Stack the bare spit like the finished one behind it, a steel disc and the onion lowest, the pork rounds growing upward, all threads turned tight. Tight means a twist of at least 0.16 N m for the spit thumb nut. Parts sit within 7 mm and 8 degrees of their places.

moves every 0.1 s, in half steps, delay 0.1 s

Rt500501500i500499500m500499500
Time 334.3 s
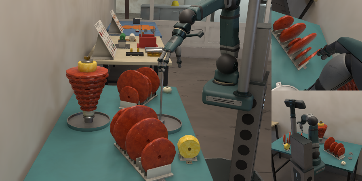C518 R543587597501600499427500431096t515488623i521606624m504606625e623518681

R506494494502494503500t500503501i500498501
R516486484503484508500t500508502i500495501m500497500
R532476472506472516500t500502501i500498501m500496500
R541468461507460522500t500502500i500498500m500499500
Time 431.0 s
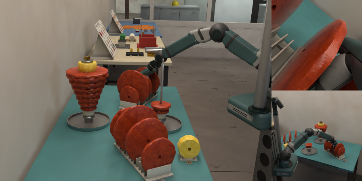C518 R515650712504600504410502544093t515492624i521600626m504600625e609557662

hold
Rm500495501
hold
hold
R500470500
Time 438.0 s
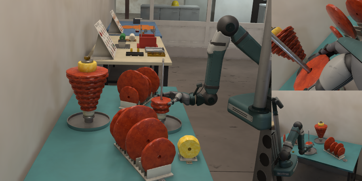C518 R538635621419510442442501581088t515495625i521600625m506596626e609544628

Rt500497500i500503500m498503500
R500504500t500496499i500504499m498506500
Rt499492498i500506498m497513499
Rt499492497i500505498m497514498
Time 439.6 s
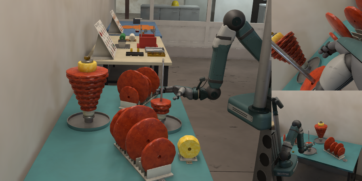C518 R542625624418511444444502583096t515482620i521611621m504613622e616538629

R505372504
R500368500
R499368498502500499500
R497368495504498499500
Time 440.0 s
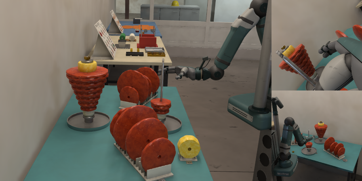C518 R543599625418511445444502583096t515481620i521612620m504613622e644522628

R492374488509496496500t500499499i500501499
R481398472519492489500
R470428455531486482500t500498499i500502499m501501499
R461472442541480478500
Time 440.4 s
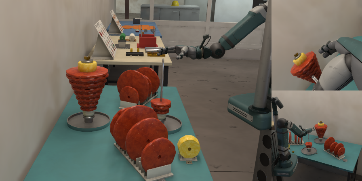C518 R540575619422524442440495580096t515481619i521613619m504613622e671518626

R458508434545476477500t500498499i500502499m500502498
R456530431545474477500
R456536431545472477500t500498499i500502499m500502499
R456538431544472480500
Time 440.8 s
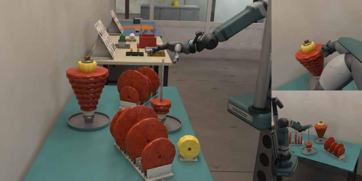C518 R532579608436550442427484567096t515479618i521615619m504615620e667518626

R456538431544470483500t498498499i500502499m500502499
R455538429544468483500t499499499
R456538431544468483500t498498499i500502499m500502499
R457538432542466484500t500499499
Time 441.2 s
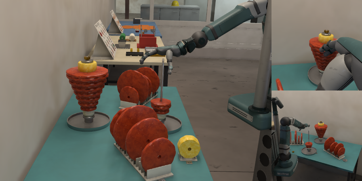C518 R523589593459578452411477539096t514477617i521617618m504617619e650520623

R456538431541466485500t501498499i500502499m500502499
R458538429541464485500i500501499
R458538429539462486500t501498498i500502498m500502498
R458538429539462486500t501498499
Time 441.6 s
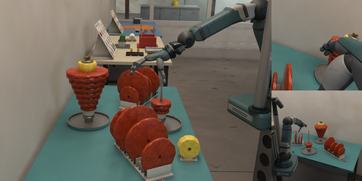C518 R515597579479593469402480509096t515475616i521618616m504619618e635526617

R458540429537460487500t500498498m500502498
R458540429536460488500t500498499i500501499m500501499
R461538430534458490500t500498499i500502499m500502499
R460538433534458490500
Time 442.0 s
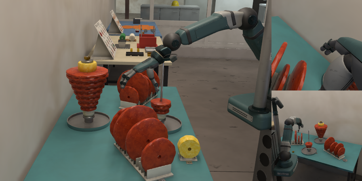C518 R508605568492599488402490481096t515474615i521620615m504621616e623534611

R462540436529460490500t500499499
R475546454520472494500
R488546474511484498500
R496530491
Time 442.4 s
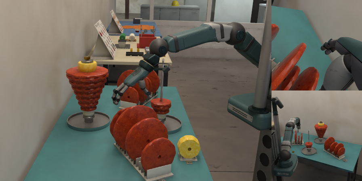C518 R501615557500600507410502456096t515474615i521621614m504622616e608551602

hold
hold
hold
R500520500
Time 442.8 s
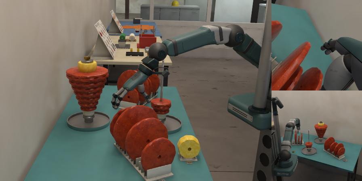C518 R501617557499600507410502456096t515474615i521621614m504622616e608551601

R500546500
R500574500
R500586500
R502590499
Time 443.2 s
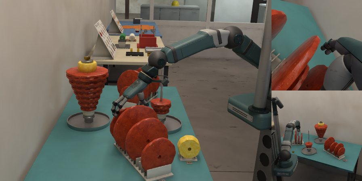C518 R501627557499600507410502456096t515474615i521621614m504622616e606553601

R503582501t500500501i500498501m500499500
R501562502m500498501
R500542500500500500500t500501501m500499501
R500530500t500504502i500497502m500499501
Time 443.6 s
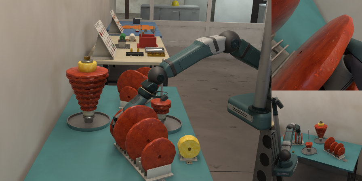C518 R501642557499600507410502456096t515474615i521620615m504621616e603558600

R500524500t500502501m500498502
R501514502t500504501i500497501m500498500
Rt500499499i500501500m500499500
Rt500502501i500498501m500498500
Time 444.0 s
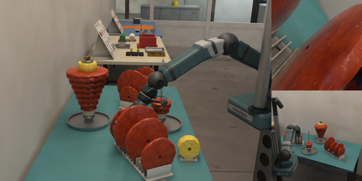C518 R501647557499600507410502456096t515477616i521617617m504619617e602560599

R500500500t500499500i500498502m500496503
Rt500503502i500495503
Rt500503502i500496503m500497503
Ri500495503m500496503
Rt500502502i500495503m500496503
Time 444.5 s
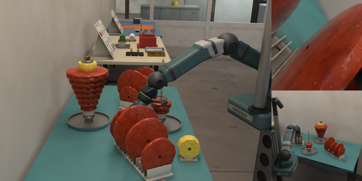C518 R501647557499600507410502456096t515479618i521613620m504615620e602560599

Rt500502501i500499500m500495503
Rt500497499i500501500m500495503
Ri500501499m500495502
Rt500501500i500499500m500499500
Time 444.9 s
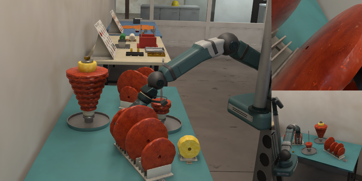C518 R501647557499600507410502456096t515480619i521613620m504610624e602560599

Rt500510503i500493502m500498499
Rt500518505i500489503m500496500
Rt500520505i499487504m500493501
hold
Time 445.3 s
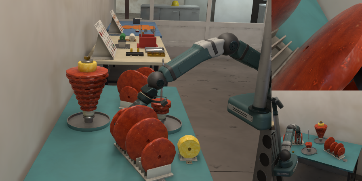C518 R501647557499600507410502456096t515483620i521611621m504608623e602560599

Ri499487504
Rt501518504i499485505m501497501
hold
Ri499485505
R500496500
R500472500
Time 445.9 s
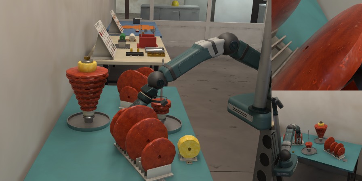C518 R501647557499600507410502456096t515486621i522610622m504603625e602560599

R499440498
R502402499
R502376499
R501364502498502501500
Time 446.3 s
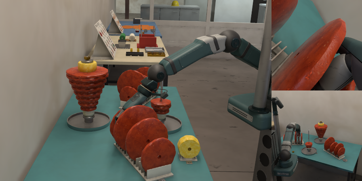C518 R501636557499600507410502456096t515487622i522610622m504602625e604556600

R504364507496506501500
R513368523489514502500
R521376539481524508500
R531404554472534512500
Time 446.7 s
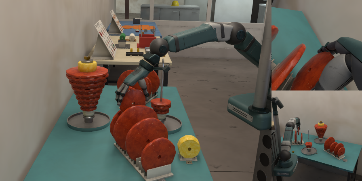C518 R503606560498600502407499462096t515487622i522610622m504602625e614543605

R537434562466540513500
R537458567463542513500
R538468568463542513500t500515503i498484504
R538474568460540512500
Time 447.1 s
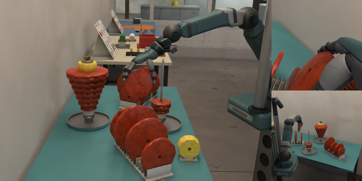C518 R509593571486597479402484492096t515487622i522610622m504602625e630529614

R538476568461538514500
R539476570459538515500
R540476567458536516500
R540476567457534514500
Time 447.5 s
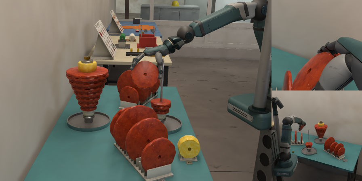C518 R516588582470587461405476520096t514486622i522609622m504602625e641524619

R539476566457532514500
R540476567456532517500
R540478567454530518500t502516503
R540478567453528519500
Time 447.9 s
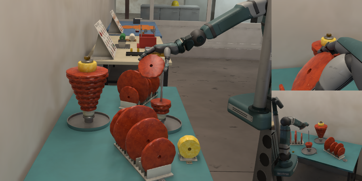C518 R524582597447564445418478552096t514486622i522609622m504602625e657519624

R539478566454526521500
R539478566454524521500
R539480566452522522500
R539480566453520524500
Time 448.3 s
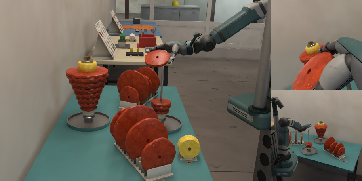C518 R531577608431539439430486570096t514487622i522609622m504602625e663518626

R535484561456518524500
R524504544468512517500t503515503i498485504
R512526526481506511500
R502526511
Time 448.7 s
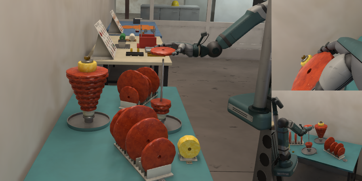C518 R538574620419508441441499581096t515487622i521609622m504602625e665518626

R501512504
R501500502500500500500
hold
R500500500
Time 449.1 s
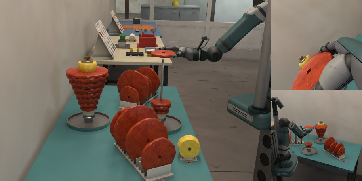C518 R538576621419506442442500581096t515487622i521609622m503602625e663518626

R502504499
R503508501499500498500
R501510502
R501510502501500497500t501514503m502499500
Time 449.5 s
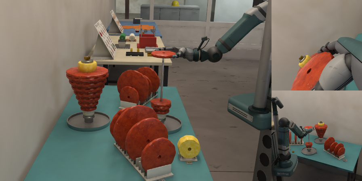C518 R538577621419506442442500581096t515487622i521609622m503602625e663518626

R501510502
R501512502
R501512502
R502512499
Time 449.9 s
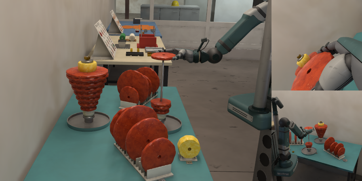C518 R538580621419507442442501582096t515486622i521609622m504602625e661518626

R502510499
R500510500
hold
hold
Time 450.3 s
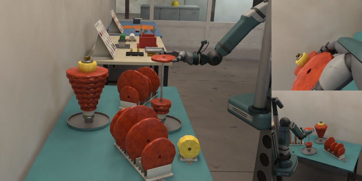C518 R538582621419507442442501581096t515486622i521609622m504602625e660519626

hold
R500518500
R500540500
R500566500
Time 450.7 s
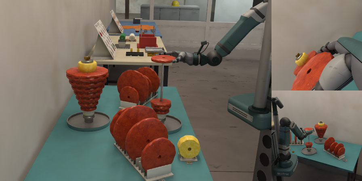C518 R538584621419507442442501581096t515486622i521609622m504602625e658519626

R500584500
R500604500
R500618500
R500624500
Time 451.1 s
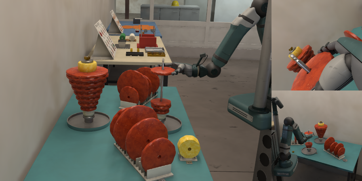C518 R538603621419507442442501581096t515486622i521609622m504602625e635526627

R500620500
R500600500
R500578500
R503554501
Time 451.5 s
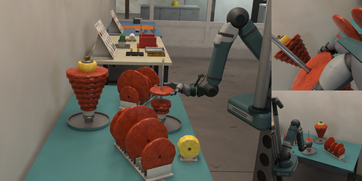C518 R538626621419507442442501581096t515486622i521609622m504602625e614540628

R501538502t501510502i498488503
R501520502t500503501i499496501m501500500
Rt500499499i500501499m500501500
Rt500497498i500503498m500503500
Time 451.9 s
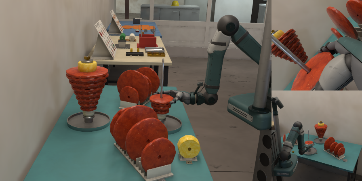C518 R538633621419507442442501582096t514485621i521610621m504602625e609544628

Rt500495497i500505497m500506500
Rt505490494i500510493m500515493
Rt500492496i500510494m501516492
R500500500t497497498i500505497m501515491
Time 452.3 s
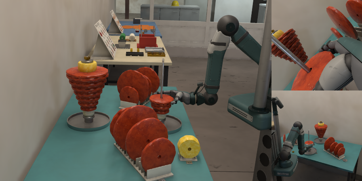C518 R538633621419507442442501582096t515480618i521615618m503608624e609544628

Rt498500500i500498502m501510494
Rm500501500
Rm500497502
Rm500495503
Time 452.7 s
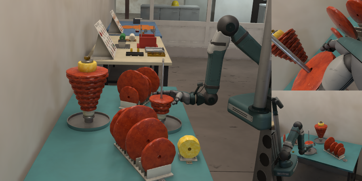C518 R538633621419507442442501582096t515476616i521618617m504622616e609544628

hold
R503496501t500497498i500503498m500502499
R513480508500502500500m500503498
R524456518500504500500t500496497i500504497m500504497
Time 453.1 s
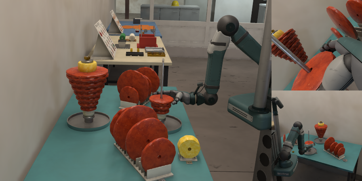C518 R539632621419507442442501582096t515475616i521619616m504619618e611543628

R527422518500504500500t500497498
R522396514500504500500i500502498m500502498
R513374508
R505366504
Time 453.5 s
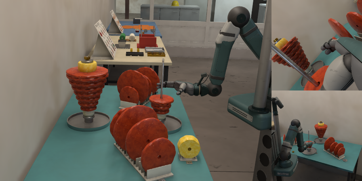C518 R543618625417507444444501583096t515471613i521622614m504622615e624532629

R502364499
R500364500502500499500
R493362504506500498500
R481368511511502495500
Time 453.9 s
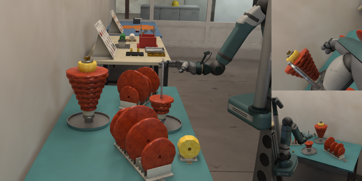C518 R543591625417508445444501583096t515471613i521622613m504623614e655519627

R458396523526502488500
R438430537540502481500
R423472546550502474500
R418504550552500473500t500501500
